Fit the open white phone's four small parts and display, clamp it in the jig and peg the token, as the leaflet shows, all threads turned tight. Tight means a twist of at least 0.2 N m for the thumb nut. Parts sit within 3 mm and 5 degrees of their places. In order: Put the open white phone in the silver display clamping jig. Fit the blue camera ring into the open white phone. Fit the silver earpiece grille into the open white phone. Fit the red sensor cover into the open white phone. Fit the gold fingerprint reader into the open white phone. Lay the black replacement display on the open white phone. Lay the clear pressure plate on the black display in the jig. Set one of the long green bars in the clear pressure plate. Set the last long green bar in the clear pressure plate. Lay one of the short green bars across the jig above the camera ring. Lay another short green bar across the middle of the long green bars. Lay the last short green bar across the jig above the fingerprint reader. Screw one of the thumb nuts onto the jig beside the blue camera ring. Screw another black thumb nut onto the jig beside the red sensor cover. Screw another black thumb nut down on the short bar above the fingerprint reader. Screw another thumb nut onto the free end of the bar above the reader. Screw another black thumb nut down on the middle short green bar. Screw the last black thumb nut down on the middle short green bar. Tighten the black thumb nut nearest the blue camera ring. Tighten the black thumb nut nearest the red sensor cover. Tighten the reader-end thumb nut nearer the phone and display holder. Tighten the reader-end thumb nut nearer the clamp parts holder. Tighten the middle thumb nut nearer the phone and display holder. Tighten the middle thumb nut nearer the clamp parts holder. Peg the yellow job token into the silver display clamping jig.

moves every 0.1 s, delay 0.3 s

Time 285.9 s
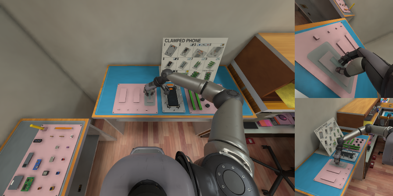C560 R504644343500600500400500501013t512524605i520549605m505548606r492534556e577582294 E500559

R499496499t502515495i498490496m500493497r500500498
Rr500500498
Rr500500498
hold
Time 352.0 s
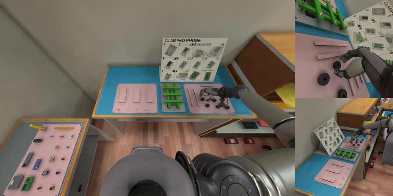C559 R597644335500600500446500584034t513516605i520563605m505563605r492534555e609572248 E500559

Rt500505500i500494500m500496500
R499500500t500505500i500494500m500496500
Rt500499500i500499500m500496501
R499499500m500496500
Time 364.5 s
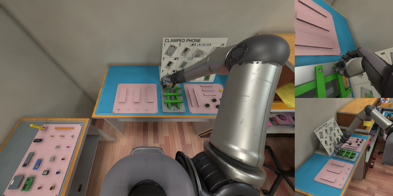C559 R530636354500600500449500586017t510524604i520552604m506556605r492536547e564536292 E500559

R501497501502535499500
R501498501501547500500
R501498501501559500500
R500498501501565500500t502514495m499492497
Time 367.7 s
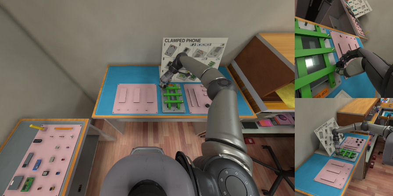C560 R531636354499600500415499447023t514521605i520559605m505555605r492534555e567574300 E500559

Rt500509498i500497499m500497499
Rt500509498i500498499m500496498e495491502
Rt500510497i500497499m500495498r500500498e493486503
Rt500512497m500494498r500500498e491483504
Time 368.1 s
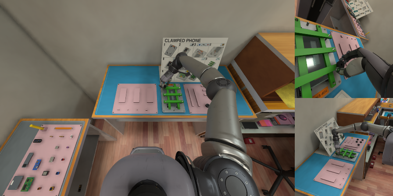C560 R531636354500600500416500446020t514524604i520556605m505555605r492534553e567574300 E500559

Ri499497499r500500498e491482504
Rt500514496i499496499m500493498r500500498e482468507
Rt500515495i499496499r500500498e478466508
Rt500517494i500495499m500493497r500501498e480475506
R499499499500500500500t500518494e482482503
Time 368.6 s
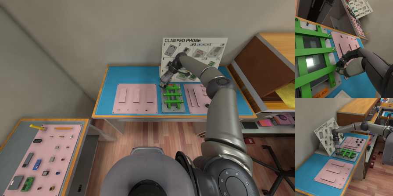C560 R530636354500600500416500446019t514523605i519555604m505554605r492534550e565570301 E500559

R499499499500508500500r500501499e490482501
R499499499500527500500r500501499
R499498499500547499500
R499498499500561500500
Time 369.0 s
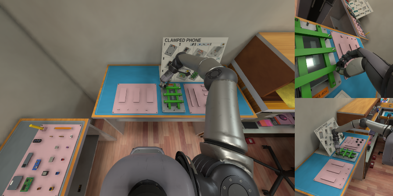C560 R531635354500600500414500450018t514524604i520554604m505554605r492535548e559562303 E500559

R499498499500567500500
R498498499500568501500
R498498499500568500500
R499498500501568500500
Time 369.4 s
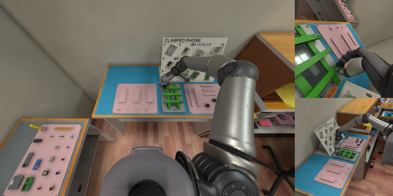C560 R530635354500600500400500503018t514524604i520554605m505555605r492535548e568551297 E500559

R499498500501569500500
R499498500501569500500
R500498500500569499500e452471502
R500498500500568499500
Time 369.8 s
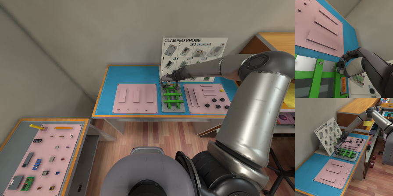C560 R530635354500600500430500571018t513524604i520554604m505555605r492535548e569539292 E500559

R501499500500568498500t503516495i499496499m500491497r500501499
R501499500500568498500
R501498500501553498500t501510497i499497499m500495498
R500498499501515499500t499502500i500499500m500499500r500499501
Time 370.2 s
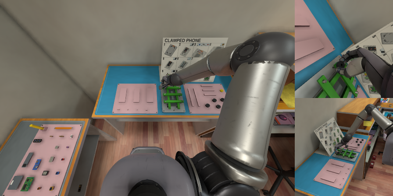C560 R530635354499600499499501600018t513524604i520554605m505555605r492536547e552531293 E500559

R500499499500476500500t498499500i500501500m500502500e526500499
R501499499500448501500t499498500i500503500m500503500
R500499498500436501500t499498500i500504500m500504500
R500500498500432500500t499498499
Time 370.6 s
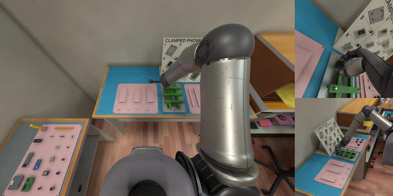C560 R531635354500600500530500595021t513522605i520555605m506556605r492535547e540529293 E500559

R499500498500431500500i500501500r500500501
R499500498500430500500t500498500i500501500m500501500r500499504
R500500498500430500500i500501500r500499505e538535502
R502500499501431500500
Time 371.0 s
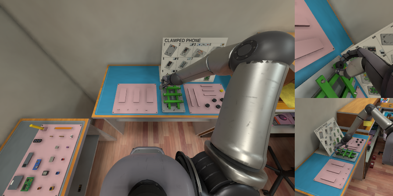C560 R530635354500600500460500592027t513520604i520558605m506559605r492535548e562534292 E500559

R502500499501432500500r500500503
R501500499500432500500i500501500
R500499498500432500500t500505500i500497501m500495500r500500503
R500499498499432500500
